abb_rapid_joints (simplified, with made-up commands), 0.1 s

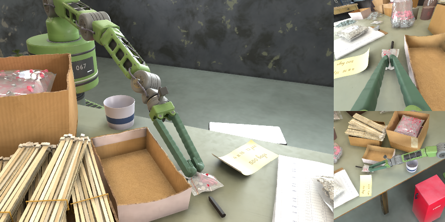R joints 16 91 24 -29 8 32, 1076 -303 865, 80 -29 -53, -34 -94 0, 3. Torso joints 20. Camera 1407 -867 1382, -54 71 -46, 79 61 1
MoveAbsJ [15.6,90.7,24.5,-29.3,7.7,31.5], v10, fine, tool0;
g_MoveTo 2.8;
Set_torso [19.9];

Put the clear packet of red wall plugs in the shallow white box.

MoveAbsJ [15.7,87.6,28.4,-27.8,8.2,29.9], v200, fine, tool0;
g_MoveTo 2.2;
